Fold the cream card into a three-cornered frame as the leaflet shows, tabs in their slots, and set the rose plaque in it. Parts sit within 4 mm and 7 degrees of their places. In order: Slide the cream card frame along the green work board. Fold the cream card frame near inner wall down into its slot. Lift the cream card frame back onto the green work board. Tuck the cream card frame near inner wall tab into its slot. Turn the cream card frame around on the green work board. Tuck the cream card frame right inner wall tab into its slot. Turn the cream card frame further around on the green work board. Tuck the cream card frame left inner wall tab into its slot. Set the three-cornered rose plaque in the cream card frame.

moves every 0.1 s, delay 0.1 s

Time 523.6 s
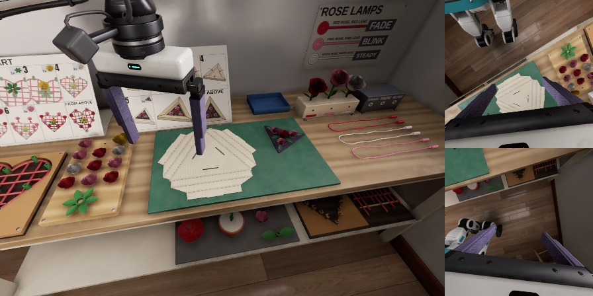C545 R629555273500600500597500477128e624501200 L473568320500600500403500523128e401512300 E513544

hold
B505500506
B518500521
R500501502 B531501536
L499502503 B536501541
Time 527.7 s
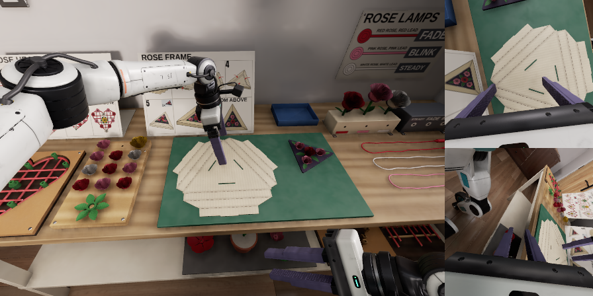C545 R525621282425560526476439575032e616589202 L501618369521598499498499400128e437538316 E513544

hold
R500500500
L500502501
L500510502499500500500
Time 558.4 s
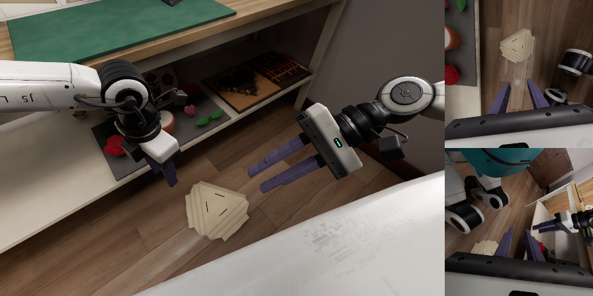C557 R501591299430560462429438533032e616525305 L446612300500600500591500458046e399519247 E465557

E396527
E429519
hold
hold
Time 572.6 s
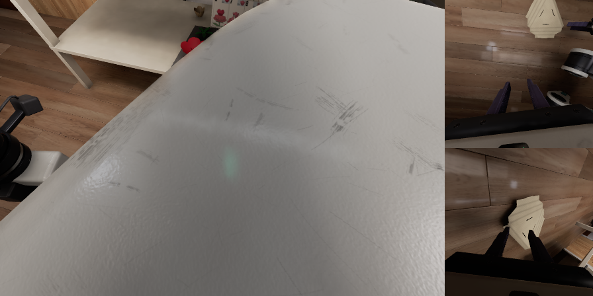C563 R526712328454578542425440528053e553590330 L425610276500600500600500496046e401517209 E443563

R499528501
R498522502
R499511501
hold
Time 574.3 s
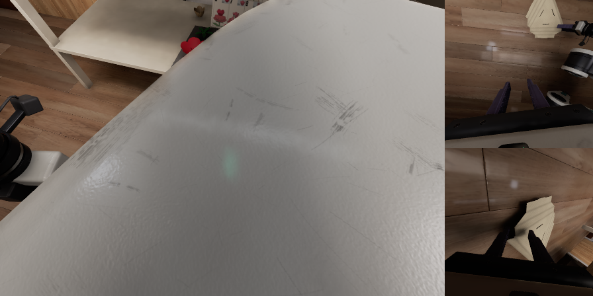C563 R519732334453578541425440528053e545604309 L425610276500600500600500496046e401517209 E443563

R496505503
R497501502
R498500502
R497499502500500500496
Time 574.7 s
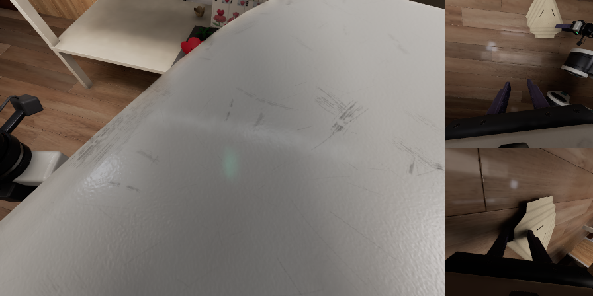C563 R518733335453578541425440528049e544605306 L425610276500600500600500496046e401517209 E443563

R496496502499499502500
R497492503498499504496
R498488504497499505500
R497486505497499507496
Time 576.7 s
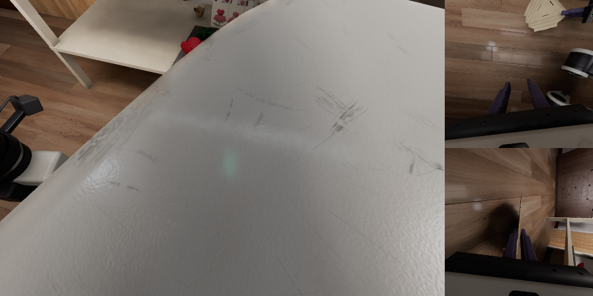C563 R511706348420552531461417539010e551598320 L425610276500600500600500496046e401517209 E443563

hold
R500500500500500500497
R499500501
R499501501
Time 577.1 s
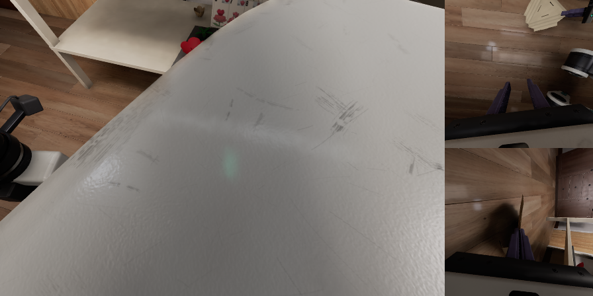C563 R511706348420552531461417539002e551598320 L425610276500600500600500496046e401517209 E443563

hold
hold
R500490500
R500478500
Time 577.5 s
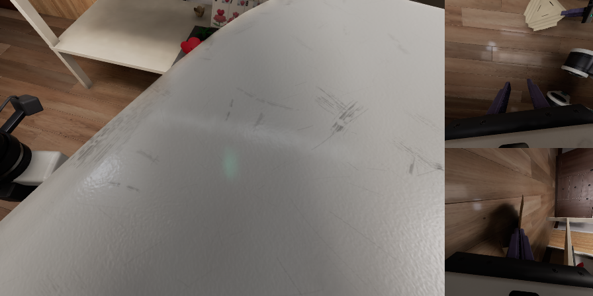C563 R511706348420552531461417539002e552596323 L425610276500600500600500496046e401517209 E443563

R500473501
R499473499500500501500
R495471498500501501500
R491469496500502501500
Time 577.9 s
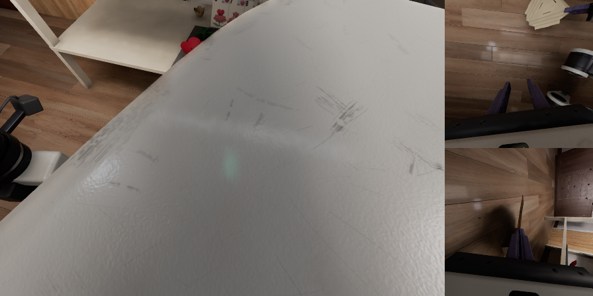C563 R510693348421553532461417540002e555583336 L425610276500600500600500496046e401517209 E443563

R486468494500503501500
R482466492500504501500
R479465490500505501500
R478464489500506501500
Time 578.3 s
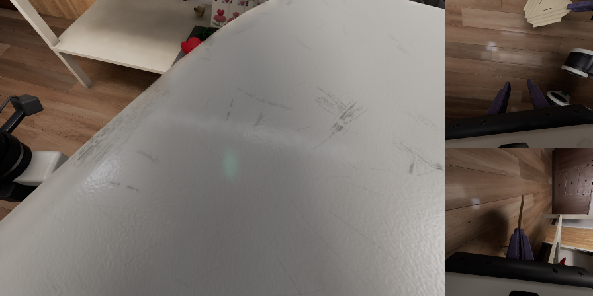C563 R504680345423553536463417542002e559572344 L425610276500600500600500496046e401517209 E443563

R478464489500506501500e503483509
R478465490500505501500
R478465490500505501500
R480467491501506501500
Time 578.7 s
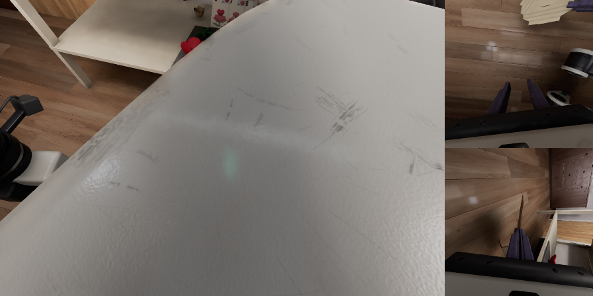C563 R495664340427553543467417546002e561564348 L425610276500600500600500496046e401517209 E443563

R488480494
R496493498
hold
hold
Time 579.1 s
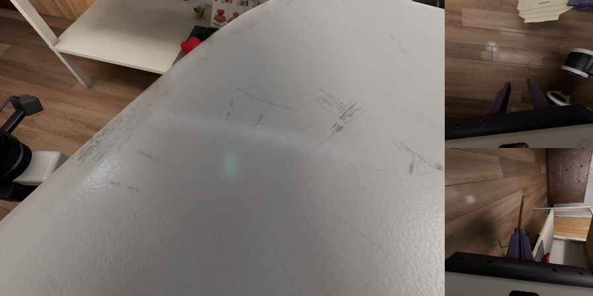C563 R490657338428552547470417546002e561563348 L425610276500600500600500496046e401517209 E443563

hold
hold
R500499500 L500499500
R500496500e498496501 L500496500e500496500
R499492500e498492501 L500492500e500492500
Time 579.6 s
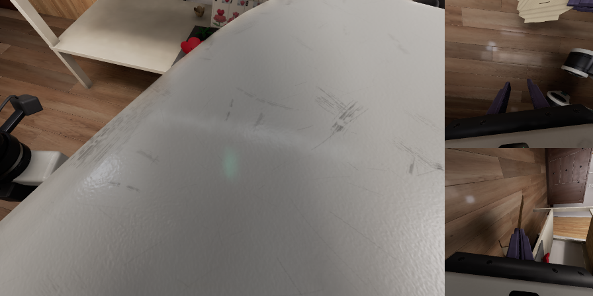C563 R490657338428552547470417546002e561564348 L425609276500600500600500496046e401518209 E443563

R499488500e499488500 L500488500e500487500
R500484500e500484500 L500484500e500484500
R500480500e501480500 L500480500e500481500
R500477500e501477501 L500477500e500478499
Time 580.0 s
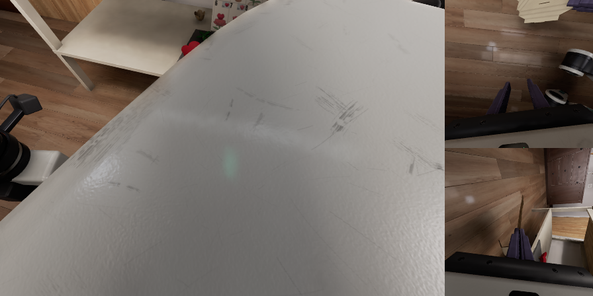C563 R490656338428552547470417547002e561564348 L425609276500600500600500496046e401518209 E443563

R500475500e502476501 L500475500e500477499
R500476500e502477501 L500477500e500478499
R500479500e501479500 L500480500e500480500
R500480501e500480500 L500481500e500480500
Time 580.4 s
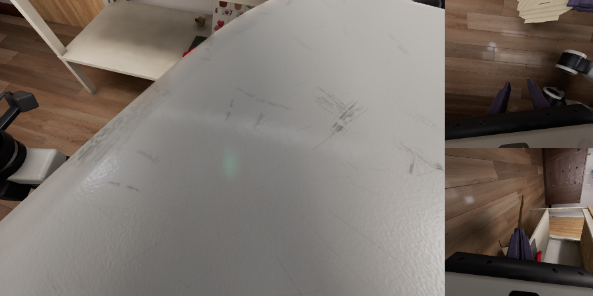C563 R490655338429552547470417547002e562562348 L425608276500600500600500496046e401516209 E443563

R500480500e500480500 L500480500e500480500
R500479500e500479500 L500479500e500480500
R500479500e500479500 L500479500e500479500
R500480500e499480500 L500480500e500479500
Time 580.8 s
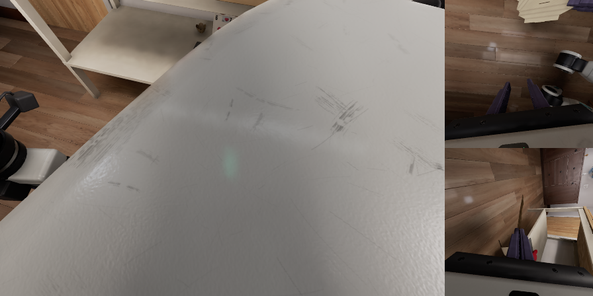C563 R490655338428552547470417547002e562563348 L424608276500600500600500496046e401517209 E443563

R500480500e500480500 L500480500e500479500
R500480500e500480500 L500480500e500480500
R500479500e500479500 L500479500e500480500
R500480500e499480500 L500480500e500480500
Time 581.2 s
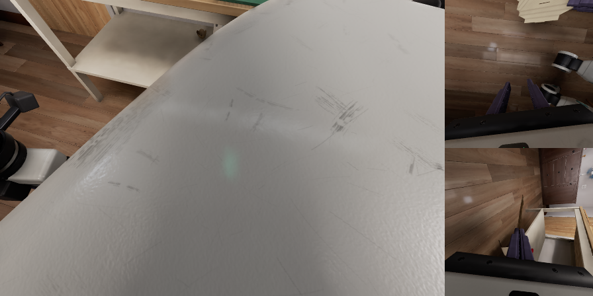C563 R490655338428552547470417547002e562562348 L425608276500600500600500496046e401516209 E443563

R500480500e500479500 L500480500e500480500
R500479500e500479500 L500479500e500479500
R500478500e500478500 L500478500e500478500
R500479500e500478500 L500479500e500478500
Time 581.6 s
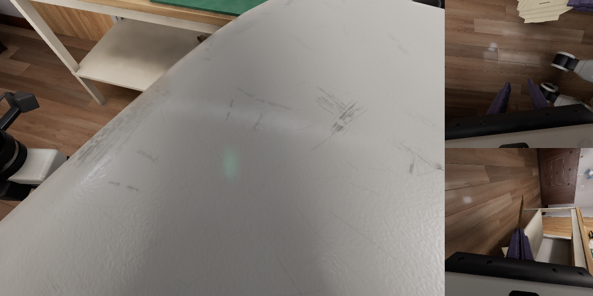C563 R490655338428552547470417546002e562563348 L424608276500600500600500496046e401518209 E443563

R500478500e500478500 L500478500e500478500
R500479500e500479500 L500479500e500479500
R500479500e500479500 L500479500e500479500
R500479500e500479500 L500480500e500479500
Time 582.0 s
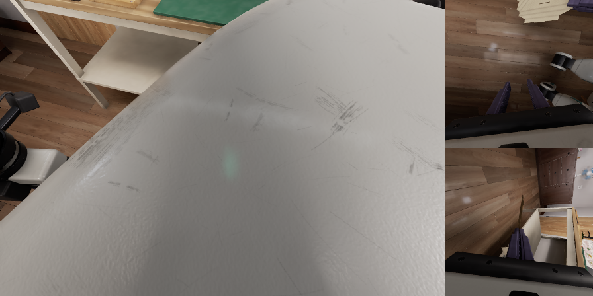C563 R490655338428552547470417546002e562563348 L424608276500600500600500496046e401518209 E443563

R500479500e500479500 L500479500e500479500
R500479500e500479500 L500479500e500479500
R500479500e500479500 L500479500e500479500
R500481500e499480500 L500481500e500480500
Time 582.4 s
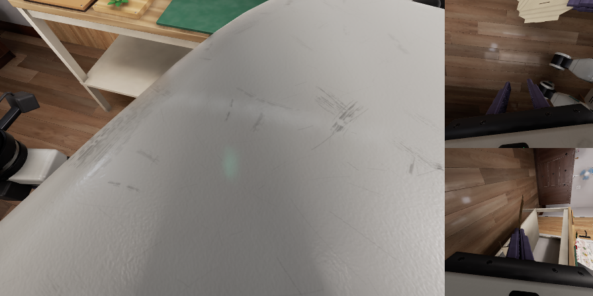C563 R490655338428552547470417547002e562562348 L424608276500600500600500496046e401516209 E443563

R500484500e497483500 L500485500e500482501
R499488500e497487500 L500489500e500486501
R499493500e499492500 L500493500e500492500
R500497500
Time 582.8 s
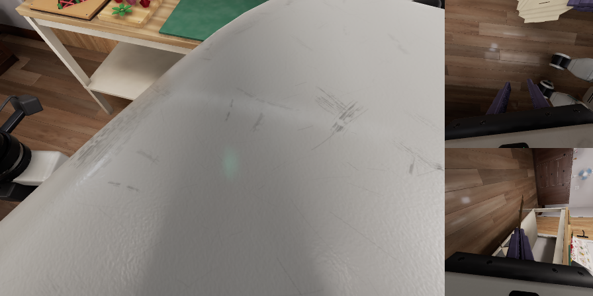C563 R490657338428552547470417547002e561564348 L425610276500600500600500496046e401517210 E443563

hold
hold
L500498500
hold
E502499
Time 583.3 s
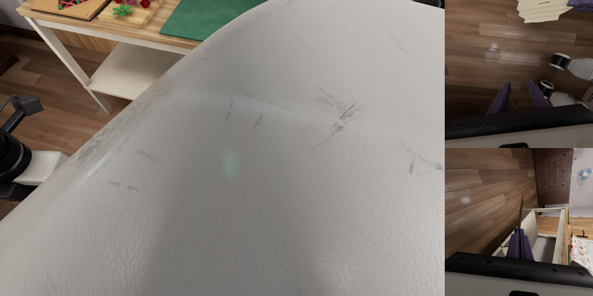C563 R490657338428552547470417546002e561563348 L425610276500600500600500496046e401517209 E443563

E517494
E545485
E580473
E609463
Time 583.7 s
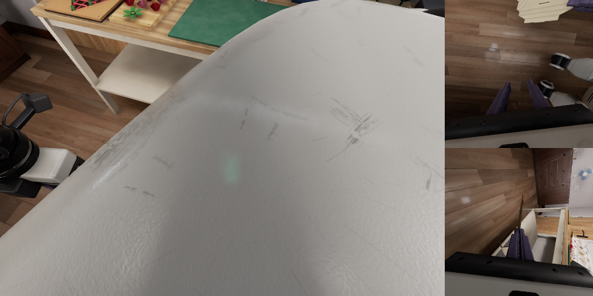C561 R502657338434552554475417550002e573564340 L430610283500600500599500485046e399518220 E449561

E627458
E629457
E616461
E590470
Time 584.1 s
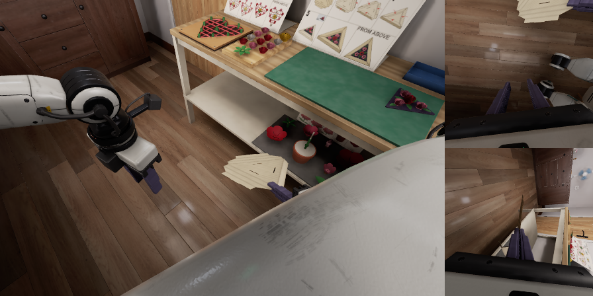C550 R561661316476552582507417555002e621568278 L470614311500600500573500432046e409521276 E483549

E554482
hold
hold
hold
